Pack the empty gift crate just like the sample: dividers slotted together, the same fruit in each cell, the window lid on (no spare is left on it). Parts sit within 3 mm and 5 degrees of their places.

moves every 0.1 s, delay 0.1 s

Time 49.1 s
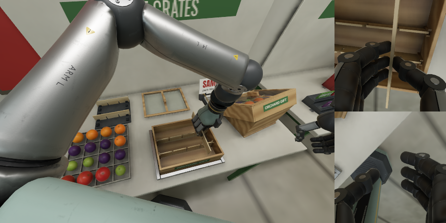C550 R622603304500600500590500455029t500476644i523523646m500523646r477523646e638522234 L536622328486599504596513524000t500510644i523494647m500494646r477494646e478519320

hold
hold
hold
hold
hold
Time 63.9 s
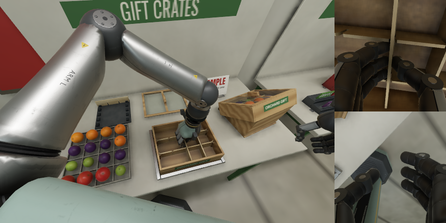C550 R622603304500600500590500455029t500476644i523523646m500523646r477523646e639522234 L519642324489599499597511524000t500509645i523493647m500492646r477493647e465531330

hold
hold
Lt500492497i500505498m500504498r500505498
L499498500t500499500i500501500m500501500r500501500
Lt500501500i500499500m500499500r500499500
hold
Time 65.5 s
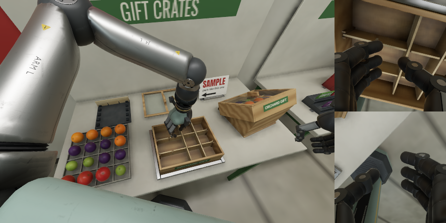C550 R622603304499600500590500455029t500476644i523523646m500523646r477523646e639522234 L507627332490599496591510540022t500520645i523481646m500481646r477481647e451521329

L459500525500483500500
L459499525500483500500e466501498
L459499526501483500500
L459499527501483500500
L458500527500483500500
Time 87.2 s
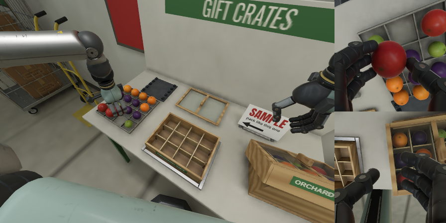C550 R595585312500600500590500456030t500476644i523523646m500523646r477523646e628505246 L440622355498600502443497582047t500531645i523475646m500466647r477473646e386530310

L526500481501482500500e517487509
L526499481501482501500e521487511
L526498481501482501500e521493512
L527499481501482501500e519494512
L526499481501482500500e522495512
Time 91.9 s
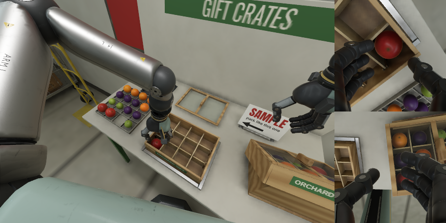C550 R595585312499600500590500456030t500476644i523523646m500523646r477523646e627505246 L487628321487599497403487481057t500536645i523467646m500461647r477467646e433520328

L455496527504497499500i500497500m500501500e457499489
L452499527503497499500m500502500e456501487
L453499527503498499500
L453499527504498500500r500499500
L453499527505497500500
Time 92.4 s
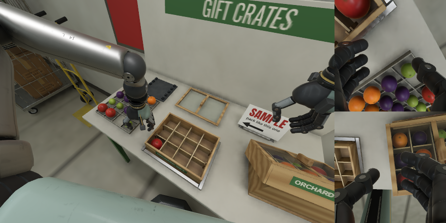C550 R595585312499600500590500456030t500476644i523523646m500523646r477523646e628505246 L465626335489599501404489475063t500540645i523461647m500460647r477462647e410519321

L453499528504497500500e465507482
L453499527504497500500e471506482
L453499527504497500500e472508482
L453499527504497500500e474510483
L453499527504497500500e478510484
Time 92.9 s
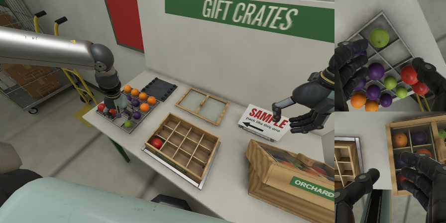C550 R595585312499600500590500456030t500476644i523523646m500523646r477523646e628505246 L439626351490599508405492469062t500540645i523461647m500460646r477461647e390523311

L454499527504497500500e480511485
L454499527504497500500e481519488
L454499527504497501500
L453500526504497501500
L454499527505498500500e489514492
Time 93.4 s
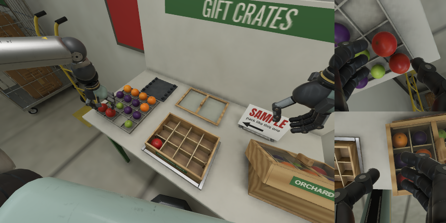C550 R595585312499600500590500456030t500476644i523523646m500523646r477523646e628505246 L414626366489599513407495464062t500540645i523461647m500460646r477461647e379531302

L455499526504498500500e492514495
L454499526504497500500e496512499
L455499526504497500500e499510502
L455498527504497501500e501508503
L456499527505497501500e503510507
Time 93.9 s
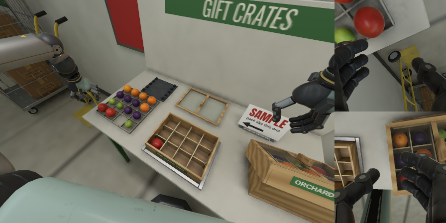C550 R595585312500600500590500456030t500476644i523523646m500523646r477523646e628505246 L388626381489598519409498459062t500540645i523461647m500460646r477461647e375538300

L459504524504498500500e506510511
L464509521503498500500e508512513
L478513513503499501500
L490516505502499501500
L498509501
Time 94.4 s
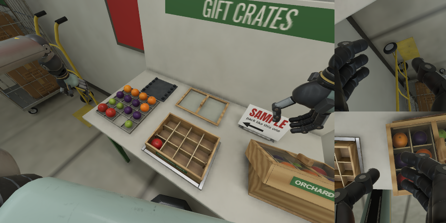C550 R595585312500600500590500456030t500476644i523523646m500523646r477523646e628505246 L368630393488596524410500455062t500540645i523461647m500460646r477461647e377544304

L501502499
hold
hold
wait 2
L502498499
hold
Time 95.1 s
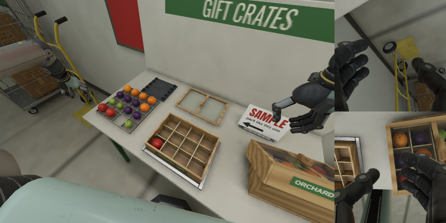C550 R595585312500600500590500456030t500476644i523523646m500523646r477523646e628505246 L367633394488596525411500455062t500540645i523461647m500460646r477461647e377545304

hold
hold
L502499498500503501500t500496500i500503500m500503500r500504500
L502498498499506501500t500495500i500505500m500505500r500505500
L501498497499508502500m500505500
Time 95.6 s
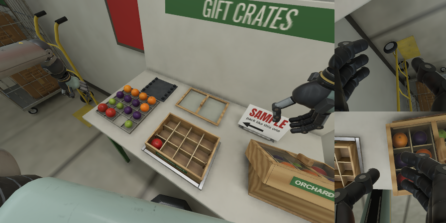C550 R595585312500600500590500456030t500476644i523523646m500523646r477523646e628505246 L368633394488596525409499458060t500539645i523462647m500462647r477463647e377545304

L501498498499509503500t500496500i500502500m500502500r500502500
L501498498499508502500t500499500i500501500m500501500
L502498498500506501500m500501500
L501498498500503501500
hold
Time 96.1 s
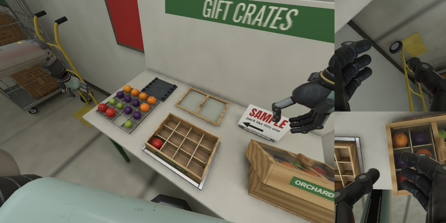C550 R595585312500600500590500456030t500476644i523523646m500523646r477523646e628505246 L368633394488596525405496471053t500536645i523466647m500465647r477465647e377544304

hold
hold
L497512500t500497500i500504500m500503500r500504500
L494525501t500493500i500507500m500507500r500507500
L494528502t500490500i500510500m500510500r500510500
L496525504t500495500i500503500m500503500r500501500
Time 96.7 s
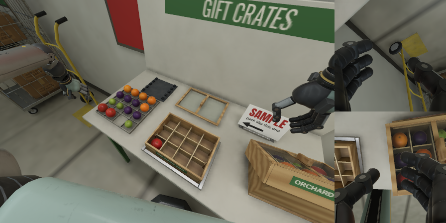C550 R595585312500600500590500456030t500476644i523523646m500523646r477523646e628505246 L366638394488596525405496471048t500534645i523468647m500468647r477468647e377547305

L498518503t500496499i500502499m500502499r500503499
L499510501t500499500i500501500m500501500r500502500
L500503500t500496500i500505500m500505500r500505500
L501500499t500496500r500505500
Lt500496500i500504500m500504500
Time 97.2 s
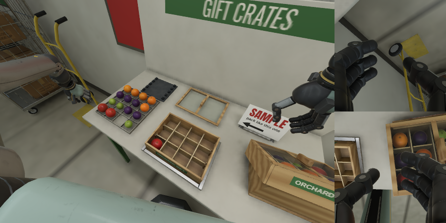C550 R595585312500600500590500456030t500476644i523523646m500523646r477523646e628505246 L365647396488596525405496471036t500527645i523474646m500474646r477474647e380551308

Lt500496499
L501497499t500499500
L501494498t500498500i500501500m500501500r500502500
L500486498t500500501r500501500
L500476498
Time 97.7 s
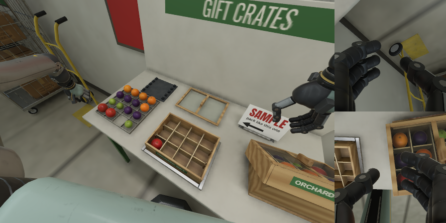C550 R595585312500600500590500456030t500476644i523523646m500523646r477523646e628505246 L365646396488596525405496471027t500523645i523479646m500478646r477479647e380550308

L502462498
L506453496
L518458488499501500500i500499500
L532470479498502500500
L541484473497502499500
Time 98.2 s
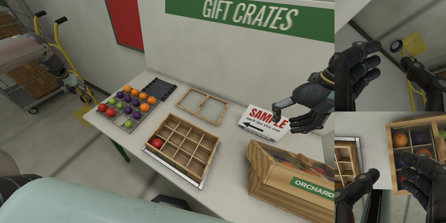C550 R595585312500600500590500456030t500476644i523523646m500523646r477523646e628505246 L371626393488596525404496472027t500523645i523479646m500478646r477479647e376544303

L545494471497503498500e494496491
L547499470497503498500
L547500470497503499500
L547500469497503498500
L547499470497503498500
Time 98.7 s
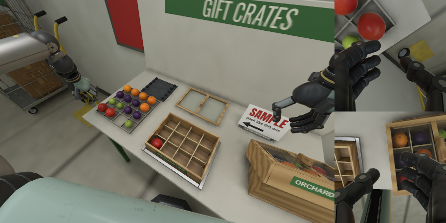C550 R595584312500600500590500456030t500476644i523523646m500523646r477523646e628505246 L396624377492597521403496477027t500523645i523478646m500478646r477479647e372542297

L547499470497503498500
L548499470496503498500e506494508
L547500470496502498500e510489511
L548500470497503498500e513486513
L548500469497503498500e515484514
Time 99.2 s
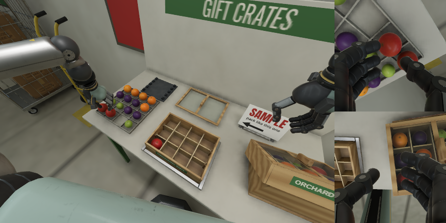C550 R595585312500600500590500456030t500476644i523523646m500523646r477523646e628505246 L421624361495599516402498482027t500523645i523478646m500478646r477479647e374540299

L547499470497503498500e517484516
L546499470497503498500e519488518
L547499470497503498500e522490520
L547500470497503498500e526490522
L547500470497503498500e531485522
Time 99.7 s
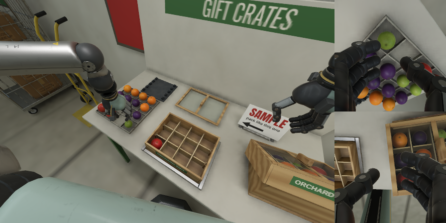C550 R595585312500600500590500456030t500476644i523523646m500523646r477523646e628505246 L447624345499599511401500488027t500523645i523478646m500478646r477479647e383532308

L547499470497503498500e536480521
L547499469497503499500e539484522
L547499469497503499500e540490522
L547499470496503498500e541493520
L546499470496502498500e543493518
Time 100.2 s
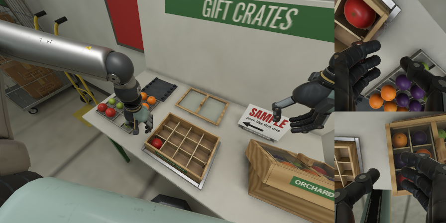C550 R595584312500600500590500456030t500476644i523523646m500523646r477523646e628505246 L473624329501600506400501493027t500523645i523478646m500478646r477479647e403524320

L546500470497502498500
L545502470497503498500
L542506473497503498500
L531517479
L519526487499501499500
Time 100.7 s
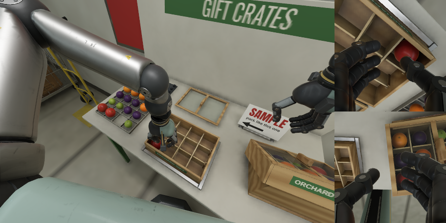C550 R595585312500600500590500456030t500476644i523523646m500523646r477523646e627505246 L497626314503600501400503497027t500523645i523478646m500478646r477479647e428523329

L507527494e517517507
L501522498
L498512499
hold
hold
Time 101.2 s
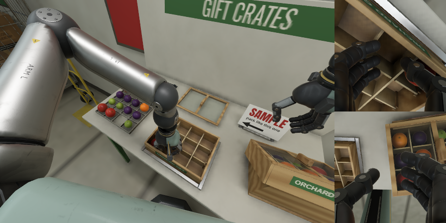C550 R595585312499600500590500456030t500476644i523523646m500523646r477523646e627505246 L500637312503600500400503498027t500523645i523478646m500478646r477479647e437530332

hold
hold
hold
L498500500
L497500500
hold
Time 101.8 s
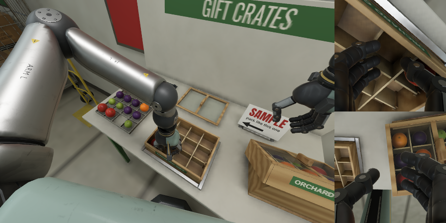C550 R595585312499600500590500456030t500476644i523523646m500523646r477523646e627505246 L500637312504600500400504498027t500523645i523478646m500478646r477479647e436530332

hold
hold
L499489499t500503499i500498500m500497500r500497500
L498477499t500506499i500494500m500494500r500493500
L492469503503501501500t500510500i500491500m500491500r500490500
L484468508506502503500t500509500i500491500m500491500r500491500
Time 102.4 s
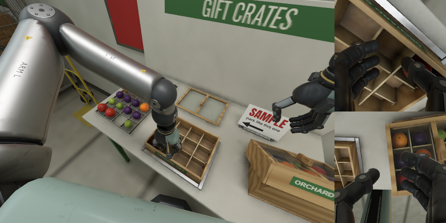C550 R595585312499600500590500456030t500476644i523523646m500523646r477523646e627505246 L500632312504600500400504498031t500525645i523476646m500476646r477476647e434527331

L473479515510503505500t500507500r500494500e489476489
L464494521513503507500
L462503522514503507500e496487493
L465508520513503507500e501487494
L476512513509502505500e505497499
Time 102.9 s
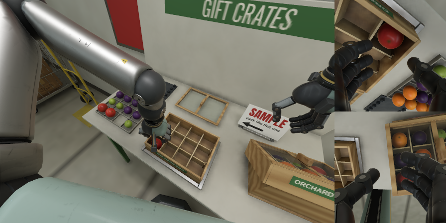C550 R595585312499600500590500456030t500476644i523523646m500523646r477523646e628505246 L485624322495598519400494503049t500534645i523467646m500467646r477467647e429517326

L489515505505501502500e506508505
L496511501e505507505
hold
hold
hold
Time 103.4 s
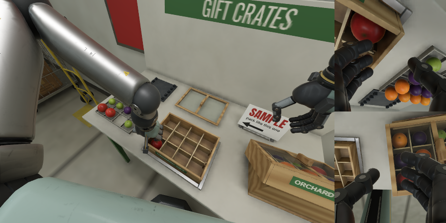C550 R595585312499600500590500456030t500476644i523523646m500523646r477523646e627505246 L478630326491595528401489504050t500535645i523467646m500467646r477467647e431517327

hold
hold
L499504499
L499509498499500501500
L499508498
L499504499
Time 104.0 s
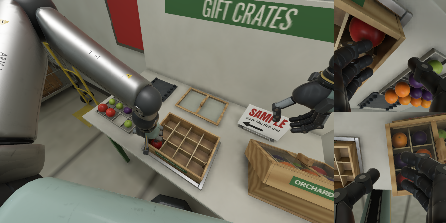C550 R595585312499600500590500456030t500476644i523523646m500523646r477523646e628505246 L478632325490596527401489504050t500535645i523468646m500467646r477467647e432519328

L499503499
Li500498501
L499501501i500497501
L500501503
L500501503i500496501
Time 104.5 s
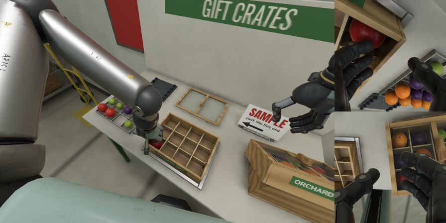C550 R595585312499600500590500456030t500476644i523523646m500523646r477523646e628505246 L478633326490596527401489504050t500535645i523469646m500467646r477467647e432520328

L499501502
L499501501i500496502
R499499499 L499500500i500496502
L499497499i500496502
L499494499i500496501
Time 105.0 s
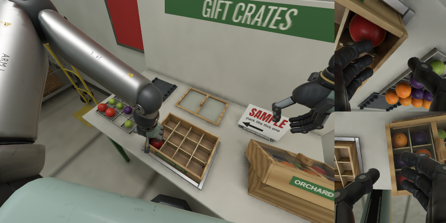C550 R595585312499600500590500456030t500476644i523523646m500523646r477523646e628505246 L478633327491596527401489505050t500535645i523467647m500467646r477467647e432520328

L499495499i500498500
Li500501499
Li500502499
Li500502499
L498498500t500501500i500500499m500499500r500499500
L496491502499500499500
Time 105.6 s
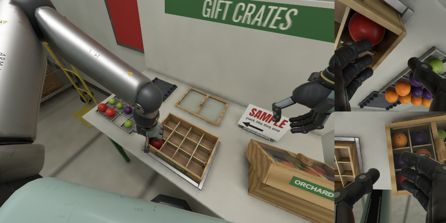C550 R595585312499600500590500456030t500476644i523523646m500523646r477523646e628505246 L478631327490596527401488504050t500535645i523466647m500467646r477467647e431519328

L491486505498500499500i500499500
L479489514496500499500m500499500r500499500
L468495523493500498500
L461498527491500497500e440510481
L458499529491500497500e447511479
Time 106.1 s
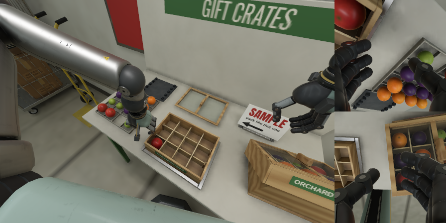C550 R595585312499600500590501456030t500476644i523523646m500523646r477523646e627505246 L468627334493598519400492505051t500535645i523465646m500466646r477466647e414519323

L459499529491500497500e456512480
L461500528491500497500e467512484
L466506524492500498500e478515491
L472513520494500498500e485522497
L483516512497500499500e493519502
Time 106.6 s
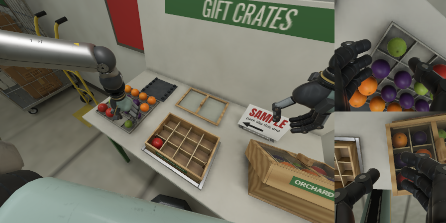C550 R595585312499600500590500456030t500476644i523523646m500523646r477523646e628505246 L448629349499600502400499506052t500535645i523465646m500466646r477466647e392525314

L493515504499500500500
L499509499
hold
hold
hold
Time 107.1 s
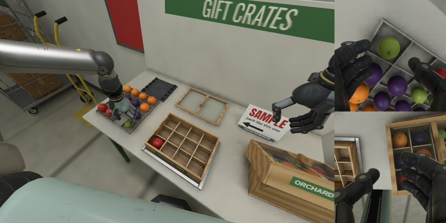C550 R595585312499600500590500456030t500476644i523523646m500523646r477523646e628505246 L445635351500600500400500506052t500535645i523465646m500466646r477466647e390531314

hold
hold
hold
L501499499
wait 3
L500516499t500497500i500503500m500503500r500504500
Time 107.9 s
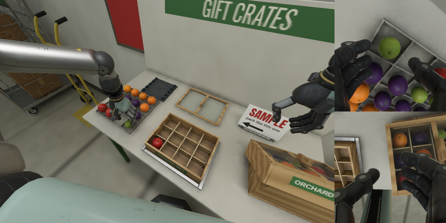C550 R595585312500600500590500456030t500476644i523523646m500523646r477523646e628505246 L445635351499600500400499506052t500535645i523465646m500466646r477466647e390531314

L500531500499499500500t500493500i500507500m500507500r500507500e504523510
L500528499t500490500i500510500m500510500r500510500e502524508
L500516499t500490500i500510500m500510500r500505500e501514504
L500506499t500495500i500505500m500505500r500505500e501505502
Lt500499500i500501500m500501500r500501500e503500502
